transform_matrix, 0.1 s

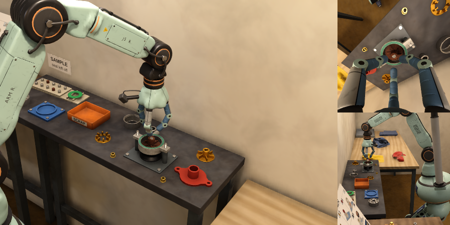R 465 -63 114, -1 -1 -100, 83 55 -1, 29, tips 0 -23 146, 19 11 146, -19 11 146. Base. Camera -273 -872 855, 60 60 -53, 73 -68 5
matrix: -0.552 0.834 -0.005 0.465 0.834 0.552 -0.005 -0.063 -0.001 -0.007 -1.000 0.114; gripper: 0.029; thumb: 0.000 -0.023 0.146; index: 0.019 0.011 0.146; middle: -0.019 0.011 0.146
base: 0.000 0.000 0.000

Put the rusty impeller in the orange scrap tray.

matrix: -0.547 0.837 -0.005 0.465 0.837 0.547 -0.004 -0.062 -0.001 -0.006 -1.000 0.113; gripper: 0.032; thumb: 0.000 -0.024 0.146; index: 0.021 0.012 0.147; middle: -0.020 0.012 0.146
